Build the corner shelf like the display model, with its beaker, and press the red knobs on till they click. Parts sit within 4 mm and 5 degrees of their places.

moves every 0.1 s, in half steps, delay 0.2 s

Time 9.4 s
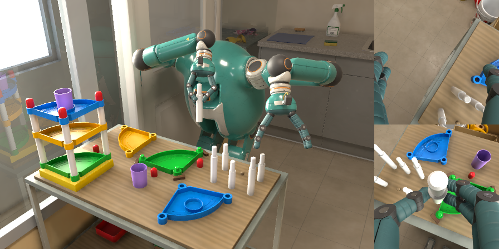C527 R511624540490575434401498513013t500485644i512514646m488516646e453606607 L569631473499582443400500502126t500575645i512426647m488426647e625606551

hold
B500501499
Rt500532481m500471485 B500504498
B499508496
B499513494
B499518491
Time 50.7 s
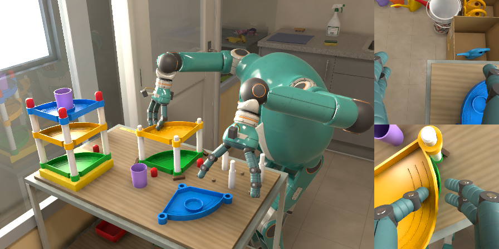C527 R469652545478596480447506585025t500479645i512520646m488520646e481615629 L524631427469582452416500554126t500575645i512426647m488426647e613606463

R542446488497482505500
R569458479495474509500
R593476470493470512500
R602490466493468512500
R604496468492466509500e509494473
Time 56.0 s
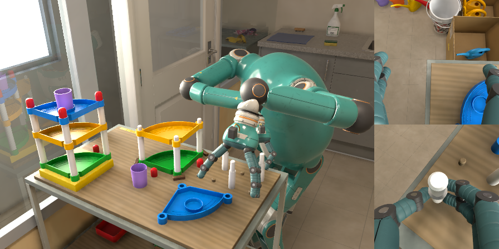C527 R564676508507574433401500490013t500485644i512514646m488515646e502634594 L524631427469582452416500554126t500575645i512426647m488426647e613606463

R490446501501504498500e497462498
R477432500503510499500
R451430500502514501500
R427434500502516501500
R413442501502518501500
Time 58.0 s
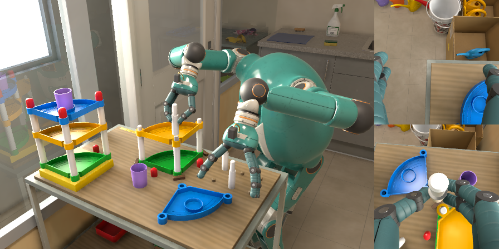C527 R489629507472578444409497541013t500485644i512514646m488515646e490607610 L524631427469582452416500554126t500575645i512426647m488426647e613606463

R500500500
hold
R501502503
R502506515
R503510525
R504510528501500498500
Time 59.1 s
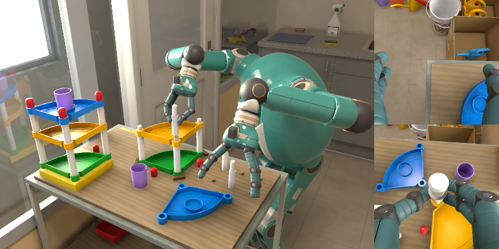C527 R490632514473578444409497541013t500485644i512514646m488515646e487609616 L524631427469582452416500554126t500575645i512426647m488426647e613606463

R498516499
R500520500
R500520500
R500518500
R500512500
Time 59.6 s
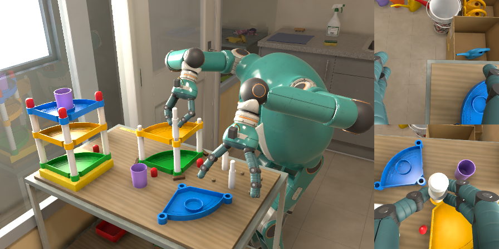C527 R490636514473578444409497541013t500485644i512514646m488515646e486612616 L524631427469582452416500554126t500575645i512426647m488426647e613606463

hold
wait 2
R500500500t500517492i500485494m500485494
Rt500499500i500499500m500499500
Rt500499500i500501500m500501500
R500498500t500498500i500503500m500503500
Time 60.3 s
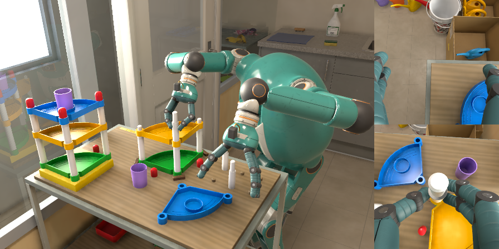C527 R490639515473578444409497541015t500483644i512514647m488516646e486613617 L524631427469582452416500554126t500575645i512426647m488426647e613606463

Rt500498500i500504500m500504500
Rt500492500i500510500m500508500
Rt500486501i500514500m500513500
Rt500489501
Rm500506500
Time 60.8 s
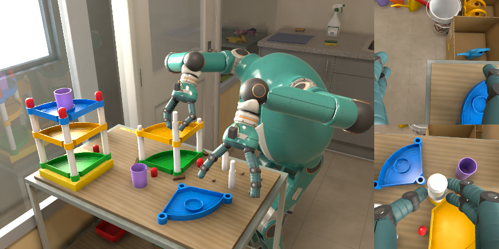C527 R490638515473578444409497541033t500474645i512524647m488524646e486613617 L524631427469582452416500554126t500575645i512426647m488426647e613606463

Rm500502500
Rt500498500i500502500m500502500
R502488504
R506474509e501478505
R510454518500498500500
R517438529500496500500
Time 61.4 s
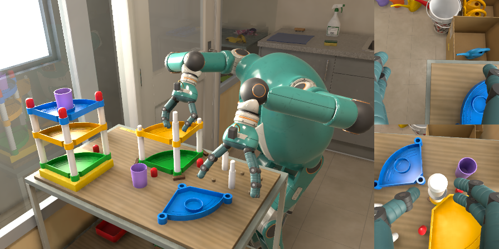C527 R490636515473578444409497541047t500467646i512532647m488532646e486611617 L524631427469582452416500554126t500575645i512426647m488426647e613606463

R535444550500494500500
R554460568497490501500
R565480575497490501500e485486552
R569498575498490499500
R575520562498490499500
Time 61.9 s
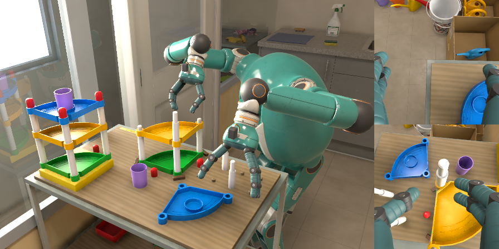C527 R500624528476577441407498535048t500467646i512532647m488532646e483604627 L524631427469582452416500554126t500575645i512426647m488426647e613606463

R578542545498490499500
R574564521498488499500
R566578500498488499500
R558586482498490499500
R552586473498490499500
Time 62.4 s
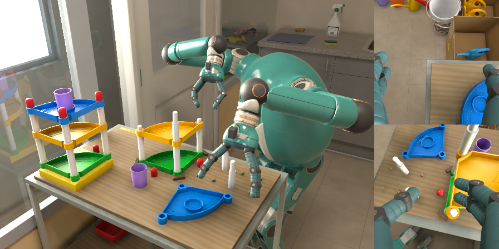C527 R520634540482576437403499526048t500467646i512532647m488532646e482611628 L524631427469582452416500554126t500575645i512426647m488426647e613606463

R545580472498490499500e507546465
R538572476498492499500
R529554483498494499500
R519534488
R510518495500498500500
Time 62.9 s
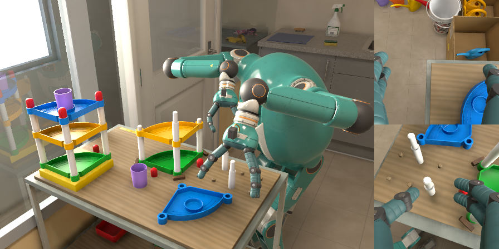C527 R533655533488575435402500518048t500467646i512532647m488532646e484623619 L524631427469582452416500554126t500575645i512426647m488426647e613606463

R504506498
hold
hold
R499526490t500503500i500496500m500497500
R498552480t500505500i500495500m500495500
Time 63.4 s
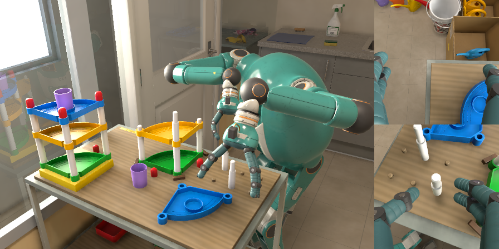C527 R535659532489575435401500516048t500467646i512532647m488532646e484625618 L524631427469582452416500554126t500575645i512426647m488426647e613606463

R498562476t500505500i500495500e505538491
R497556477t500505500i500495500m500495500e507532493
R499544483t500505500i500495500m500495500e505528496
R500530488t500501500i500499500m500499500e504520498
R501518494t500509497i500493498m500494498
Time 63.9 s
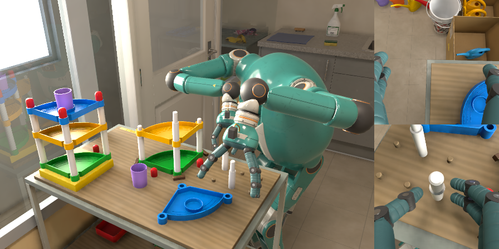C527 R535672527489575435401500516034t500474646i512525647m488526646e486634616 L524631427469582452416500554126t500575645i512426647m488426647e613606463

R499510497t500502500i500498500m500498500
R498506499t500507498i500494499m500495499
Rt500497501i500501501m500501501
Rm500501501
hold
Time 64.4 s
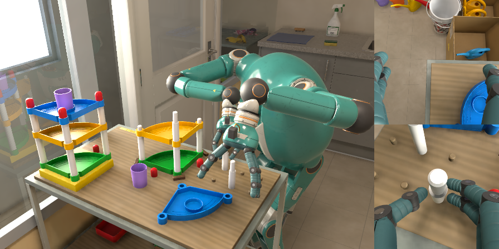C527 R535675526489575435401500516024t500480644i512520646m488521646e486636615 L524631427469582452416500554126t500575645i512426647m488426647e613606463

Rt500503501i500496500m500497500
Ri500495500m500495500
Rt500504500i500495500m500495500
Rt500505500i500495500m500495500
R501500498t500505500i500495500m500495500
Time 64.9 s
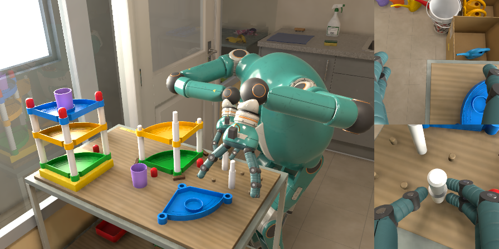C527 R535675526489575435401500516021t500480646i512518647m488519647e486636615 L524631427469582452416500554126t500575645i512426647m488426647e613606463

Rt500501500i500498500m500495500
Rt500507497i500494498m500495498
Rt500521490i500483493m500484493
Rt500533481i500474487m500475488
R500500500t500535479i500473486m500473486
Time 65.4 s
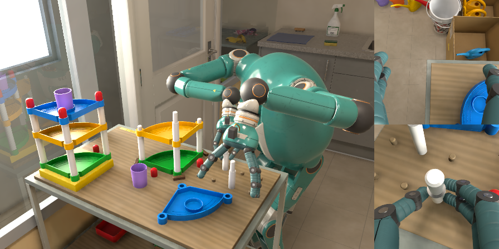C527 R535675526489575435401500516015t500483645i512515647m488516646e487636615 L524631427469582452416500554126t500575645i512426647m488426647e613606463

Ri500472485m500472486
hold
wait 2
R500484500
R498466499
R493442500500504500500e498460496
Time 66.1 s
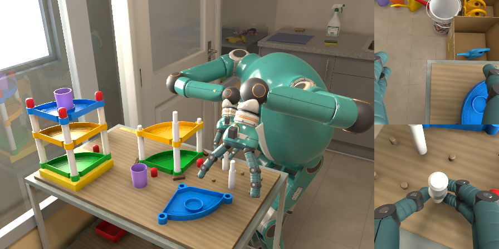C527 R535675526489575435401500516013t500485644i512514646m488516646e486635615 L524631427469582452416500554126t500575645i512426647m488426647e613606463

R486422501501508498500e497444498
R468410502501512498500e495438504
R451410503502514501500e493440512
R440410503502516501500e494442517
R433412502503516499500e495446520
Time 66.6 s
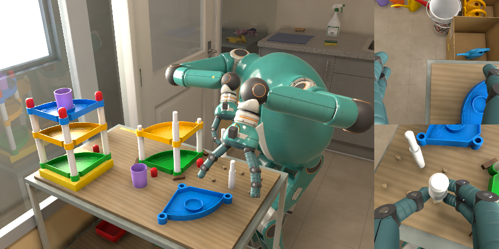C527 R529656526485575436403500523013t500485644i512514646m488516646e485621616 L524631427469582452416500554126t500575645i512426647m488426647e613606463

R427420505503516499500e495452523
R420430505502516501500e494462525
R414438503502516501500e496466526
R406450504502516501500
R399462504502516501500
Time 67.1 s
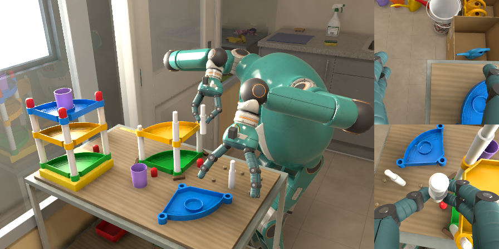C527 R509634527475577441407499537013t500485644i512514646m488516646e484609623 L524631427469582452416500554126t500575645i512426647m488426647e613606463

R396474505503516499500
R395484504503516499500
R393494503502516501500
R392500504502516501500e498498508
R392502504502516501500e500496504
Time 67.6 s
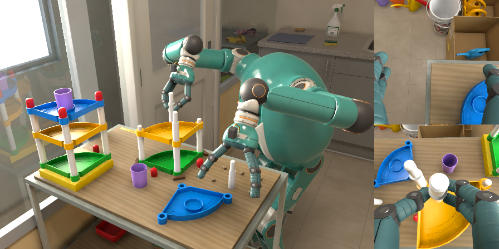C527 R481626528467578447414498551013t500485644i512514646m488516646e483607627 L524631427469582452416500554126t500575645i512426647m488426647e613606463

R402502503502514501500e501498498
R416508503502512501500
R443516501500510500500t500532481m500471485
R472518499500506500500
R491512499
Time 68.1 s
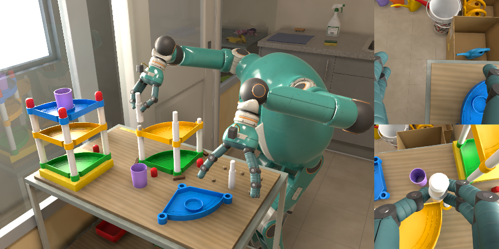C527 R454628529460579453421497562013t500485644i512514646m488515646e483608627 L524631427469582452416500554126t500575645i512426647m488426647e613606463

hold
R500500500
hold
R501500503
R507506511499500502500
R513510522
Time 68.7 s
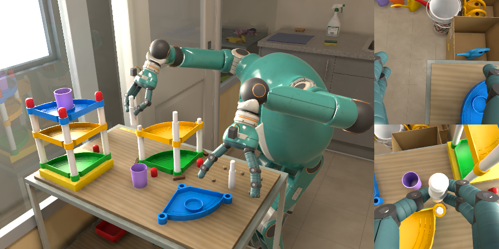C527 R452630529459579454422497563013t500485644i512514646m488515646e483609627 L524631427469582452416500554126t500575645i512426647m488426647e613606463

R514510523
R512508519
R511508513
R505506510
R502506504
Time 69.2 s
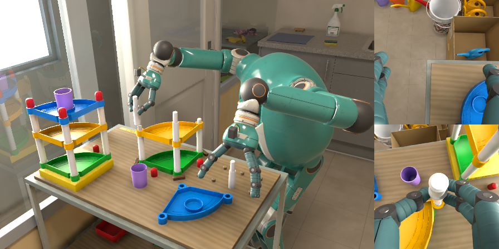C527 R455632534459578454422497563013t500485644i512514646m488515646e481611633 L524631427469582452416500554126t500575645i512426647m488426647e613606463

R502512501
R500518500
R500520500
R500520500
R500518500
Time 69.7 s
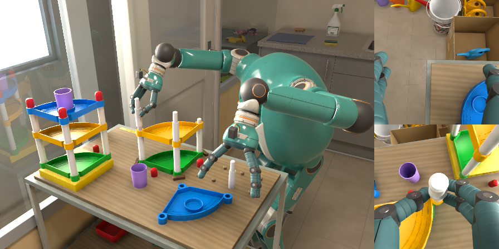C527 R455635535459579454422497563013t500485644i512514646m488515646e480613634 L524631427469582452416500554126t500575645i512426647m488426647e613606463

R500510500
R500504500
hold
hold
R500502500t500517493i500485494m500484494
Rt500501500i500499500m500499500
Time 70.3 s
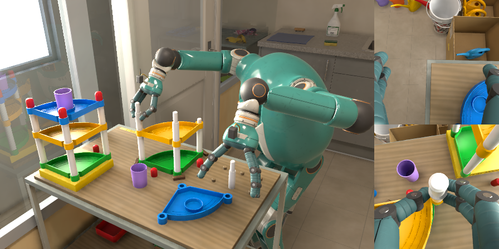C527 R456638535459578453422497563015t500484645i512515647m488516647e480615634 L524631427469582452416500554126t500575645i512426647m488426647e613606463

Rt500499500i500501500m500501500
R498500499t500498500i500502500m500503500
Rt500497499i500503499m500503499
Rt500492500i500509500m500508500
Rt500485500i500515500m500513500
Rt500489501i500512500
hold
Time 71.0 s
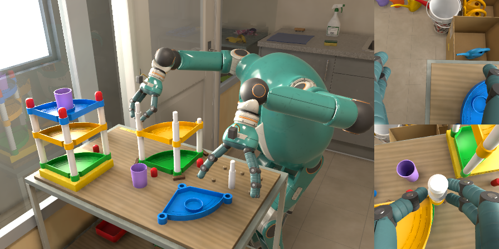C527 R455638535459579454422497563033t500474645i512524647m488524647e480615634 L524631427469582452416500554126t500575645i512426647m488426647e613606463

R502498501t500498500i500503500
R503488502t500498500i500502500
R506474506m500501500e501478505
R511452513499498502500
R517432518499496502500
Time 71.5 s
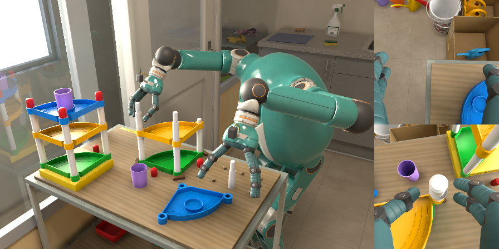C527 R456636535459579454422497563047t500467645i512532647m488531647e480612634 L524631427469582452416500554126t500575645i512426647m488426647e613606463

R522416514500492500500
R529416502500488500500
R554438484498486499500
R581470467498486499500
R593488459500488500500e515482464
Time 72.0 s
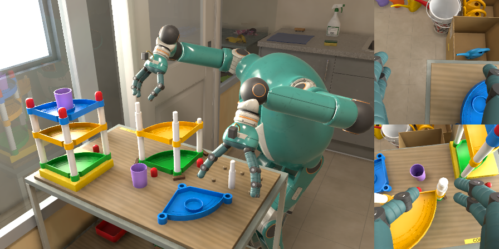C527 R465616536463578449417497556048t500467645i512532646m488532647e482603634 L524631427469582452416500554126t500575645i512426647m488426647e613606463

R593494459500488500500e517480461
R593498459498486499500
R593506459498486499500
R593510459497488501500
R593520459498488499500
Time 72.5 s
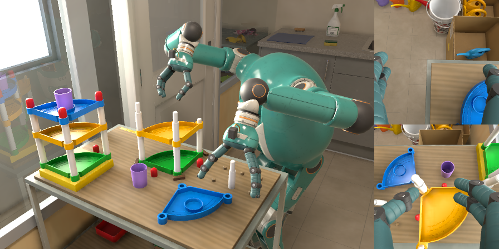C527 R490615525470577444411498545048t500467645i512532646m488532647e486599623 L524631427469582452416500554126t500575645i512426647m488426647e613606463

R589532461498486499500
R584542462498486499500
R578554464498488499500
R574564468498488499500e516524463
R565574470498486499500
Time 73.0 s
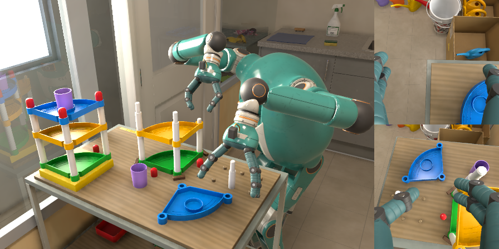C527 R515625514477577440406499535048t500467645i512532646m488532647e491603610 L524631427469582452416500554126t500575645i512426647m488426647e613606463

R559580473498486499500
R555586475500488500500
R552582476498488499500
R549576478498488499500e512542477
R542570481498488499500e513534480
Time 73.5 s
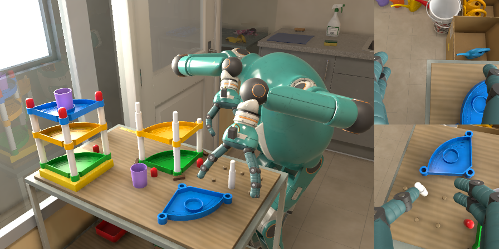C527 R532646507485576437403499523048t500467645i512532646m488532647e494615602 L524631427469582452416500554126t500575645i512426647m488426647e613606463

R533552485500492500500
R520534491500496500500
R510516495
hold
R500500500
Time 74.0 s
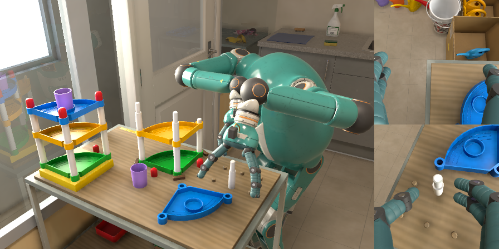C527 R539659503489576436401500517048t500467645i512532646m488532647e497621598 L524631427469582452416500554126t500575645i512426647m488426647e613606463

hold
R500504500t500503500i500497500m500497500
R498524492t500505500i500495500m500495500
R494548482500498500500
R492560479t500505500i500495500m500495500
R494558480t500505500i500495500m500495500
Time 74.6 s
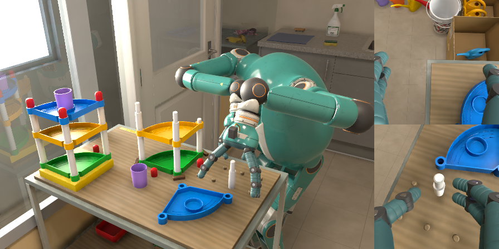C527 R539664501489576436401500516040t500471645i512528647m488528647e498625597 L524631427469582452416500554126t500575645i512426647m488426647e613606463

R496546484t500502500i500498500m500498500e506522494
R497530489t500513496i500490497m500490497
R499518495t500504499i500497499m500497499
R499512497t500513496i500490497m500490497
R499506497t500495502i500503502m500503502
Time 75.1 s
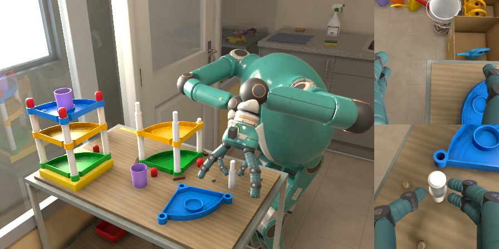C527 R538675498490576436401500516021t500481643i512520645m488520645e499631596 L524631427469582452416500554126t500575645i512426647m488426647e613606463

Rm500504502
Rt500492503i500505502m500506502
Rt500496501i500502500m500502500
Rt500503500i500496500m500497500
R500500500t500506500i500495500m500495500
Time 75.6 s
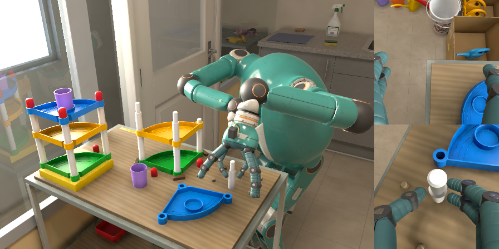C527 R538676497490576436401500516030t500476646i512523647m488523647e499631595 L524631427469582452416500554126t500575645i512426647m488426647e613606463

Ri500495500
Rt500505500i500495500m500495500
Rt500505500i500495500m500495500
Rt500501500i500495500m500495500
Rt500512495i500491497m500491497
